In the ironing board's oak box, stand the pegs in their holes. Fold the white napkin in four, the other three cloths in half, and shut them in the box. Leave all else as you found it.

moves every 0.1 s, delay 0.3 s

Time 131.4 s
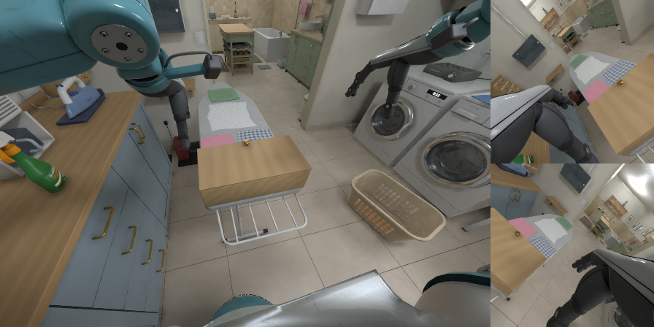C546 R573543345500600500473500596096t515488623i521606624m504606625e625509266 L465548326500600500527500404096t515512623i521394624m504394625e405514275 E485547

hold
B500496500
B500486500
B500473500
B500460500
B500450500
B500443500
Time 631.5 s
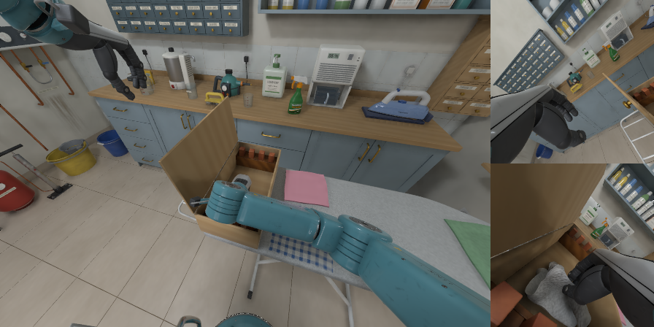C542 R496605329506598519529480594000t517541623i521556625m504556624e556579285 L436528345502598521491521403030t515476624i521431626m504431626e380526280 E506543

R506462518510500497500
R506463519508500497500
R507464521506500498500
R507465523505500498500
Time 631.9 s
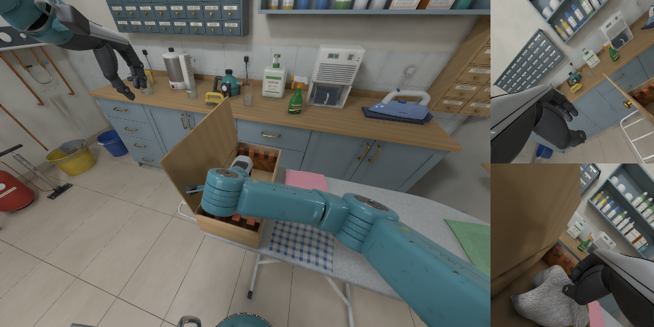C542 R498591335510594533528465590000t517541623i521556625m504556624e557572290 L436528345502598521491521403030t515476624i521431626m504431626e380526280 E506543

R508468526505500498500
R508471528505500498500e505479507
R510475532505500499500e506480506
R511479535505500499500i499484493e505484504
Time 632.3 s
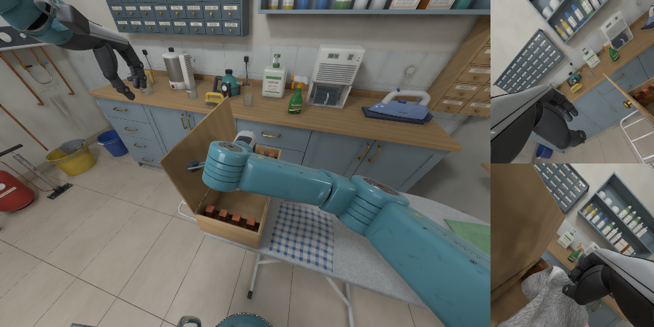C542 R501575344513590542527456586000t517541623i521556625m504556624e557563293 L436528345502598521491521403030t515476624i521431626m504431626e380526280 E506543

R511484536505500499500e504487503
R511488538504500499500
R512492539504500499500
R512496540504500499500
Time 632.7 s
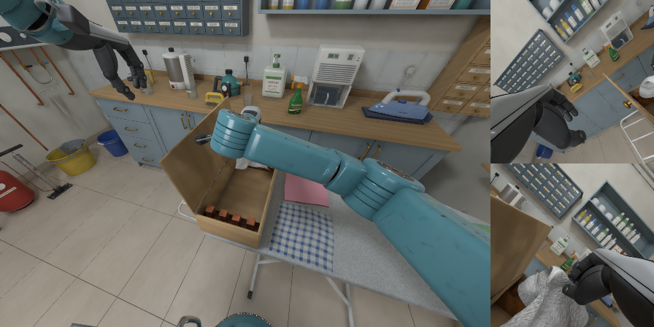C542 R505564358515586548526450583000t517541623i521556625m504556624e559555296 L436528345502598521491521403030t515476624i521431626m504431626e380526280 E506543

R512500541
R511502541503499500500e494491502
R511504539503499499500e494486502
R511505536503500499500e491483502
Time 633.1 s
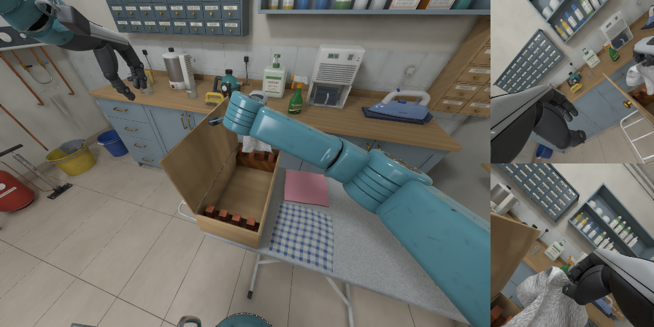C542 R510560377517583553525445580000t517541623i521556625m504556625e558551297 L436528345502598521491521403030t515476624i521431626m504431626e380526280 E506543

R508504528e490486501
R505503518e492492500
R502502508e497497500
R501500502501500500500e500499500
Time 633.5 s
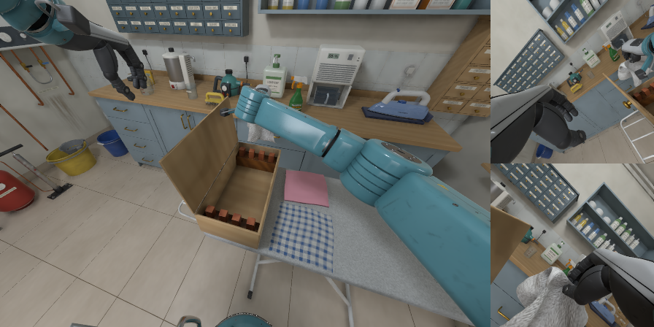C542 R515562393518581555524442578000t517541623i521556625m504556625e554544298 L436528345502598521491521403030t515476624i521431626m504431626e380526280 E506543

hold
hold
hold
hold
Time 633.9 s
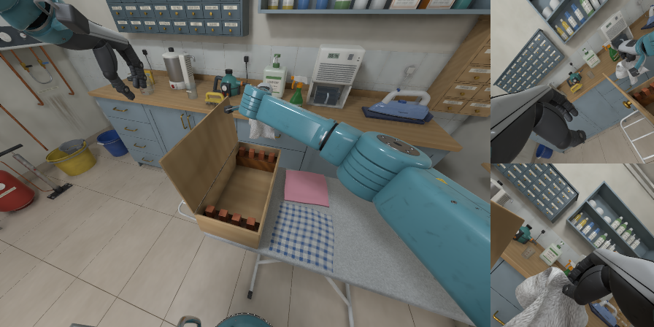C542 R516562396518581556524441577000t517541623i521556625m504556625e553543298 L436528345502598521491521403030t515476624i521431626m504431626e380526280 E506543

hold
hold
hold
hold
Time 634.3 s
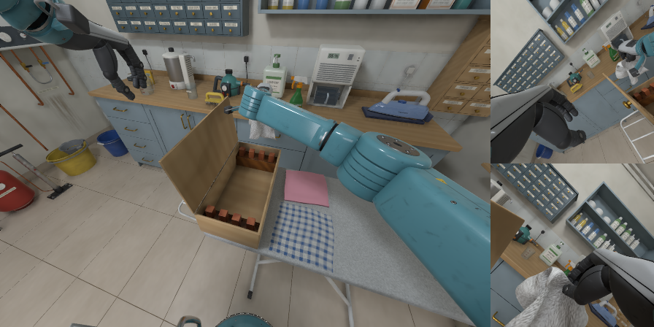C542 R516562396518581556524441577000t517541623i521556625m504556625e553543298 L436528345502598521491521403030t515476624i521431626m504431626e381526280 E506543

hold
hold
hold
R500503502
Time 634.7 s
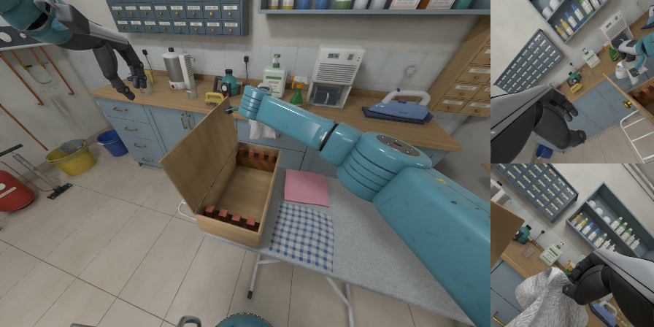C542 R516562396518581556524441577000t517541623i521556625m504556625e553543298 L436528345502598521491521403030t515476624i521431626m504431626e380526280 E506543

R500506504501500500500e497499500
R501511506e497498500
R501514506502500500500e496502499
R500518504
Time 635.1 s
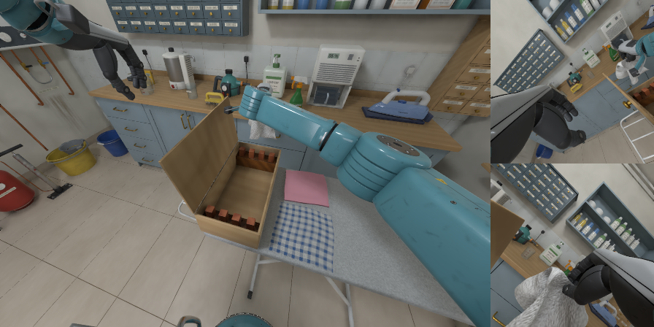C542 R516562396518581556524441577000t517541623i521556625m504556625e553544298 L436528345502598521491521403030t515476624i521431626m504431626e380526280 E506543

R499519500501499499500
R498517495501500499500
R497514490501500500500
R495510485
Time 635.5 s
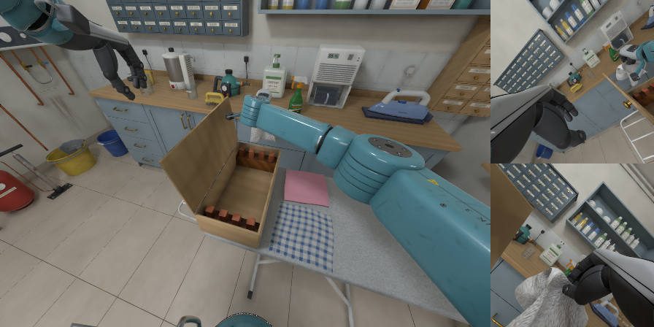C542 R516568398518580558524440576000t517541623i521556625m504556625e551545297 L436528345502598521491521403030t515476624i521431626m504431626e380526280 E506543

R495507482
R494505481
R494505480
R494505479
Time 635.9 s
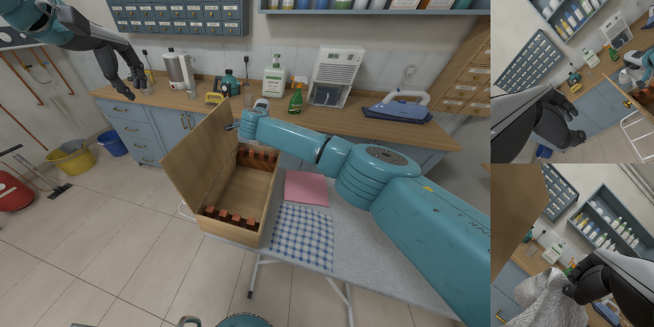C542 R515574395518579559524439575000t517541623i521556625m504556625e554549297 L436528345502598521491521403030t515476624i521431626m504431626e380526280 E506543

R494504479
R494503480
R493503480
R493504479
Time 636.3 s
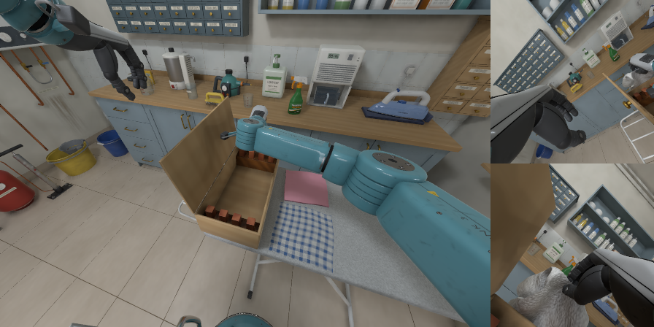C542 R512577385518579559523439575000t517541623i521556625m504556625e559553296 L436528345502598521491521403030t515476624i521431626m504431626e380526280 E506543

R494505480
R495507481
R494508481
R494509481
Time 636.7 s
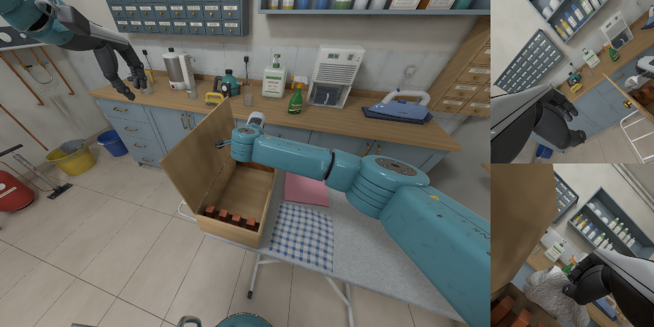C542 R509578376518579559524439575000t517541623i521556625m504556625e561555296 L436528345502598521491521403030t515476624i521431626m504431626e380526280 E506543

R494510482e500505499
R494513483
R495514484
R495514484
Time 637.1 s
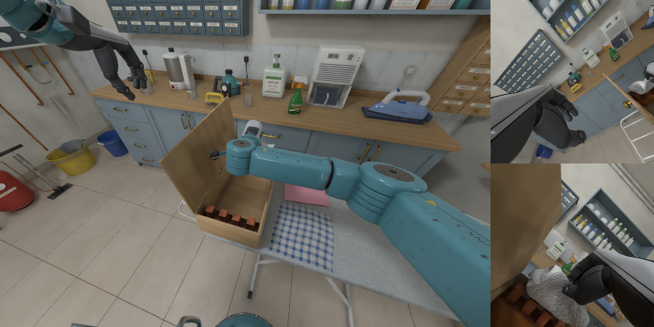C542 R507581369518579559524439575000t517541623i521556625m504556625e562558295 L436528345502598521491521403030t515476624i521431626m504431626e380526280 E506543

R495515485
R495516486
R495516487499500500500
R496516487
